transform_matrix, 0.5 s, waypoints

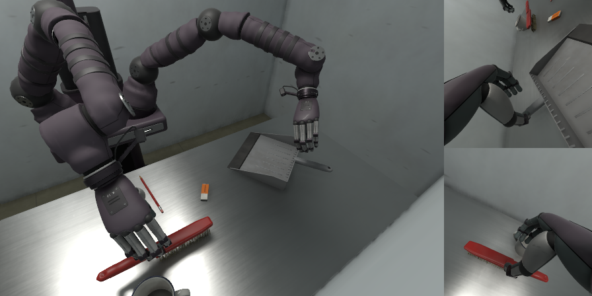R 732 -6 151, 5 26 -96, 100 -1 5, 61, tips 15 4 140, 21 80 141, 4 80 140, -12 81 136, -27 84 121. L 680 532 117, 42 11 -90, -48 87 -11, 49, tips 15 -12 140, 21 -75 140, 4 -76 140, -12 -77 136, -28 -79 121. Camera 994 -34 608, -60 42 -68, 54 84 5
right matrix: -0.008 0.999 0.049 0.732 0.966 -0.005 0.259 -0.006 0.259 0.050 -0.965 0.151; gripper: 0.061; thumb: 0.015 0.004 0.140; index: 0.021 0.080 0.141; middle: 0.004 0.080 0.140; ring: -0.012 0.081 0.136; little: -0.027 0.084 0.121
left matrix: -0.771 -0.479 0.420 0.680 -0.479 0.870 0.113 0.532 -0.420 -0.114 -0.901 0.117; gripper: 0.049; thumb: 0.015 -0.012 0.140; index: 0.021 -0.075 0.140; middle: 0.004 -0.076 0.140; ring: -0.012 -0.077 0.136; little: -0.028 -0.079 0.121

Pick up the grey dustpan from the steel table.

right matrix: -0.008 0.999 0.048 0.732 0.966 -0.005 0.259 -0.005 0.259 0.049 -0.965 0.151; gripper: 0.062; index: 0.021 0.081 0.141; middle: 0.004 0.081 0.141; little: -0.027 0.083 0.121
left matrix: -0.777 -0.464 0.425 0.697 -0.465 0.879 0.110 0.535 -0.425 -0.112 -0.898 0.047; gripper: 0.052; thumb: 0.015 -0.008 0.140; index: 0.021 -0.076 0.140; middle: 0.004 -0.076 0.141; ring: -0.012 -0.076 0.136
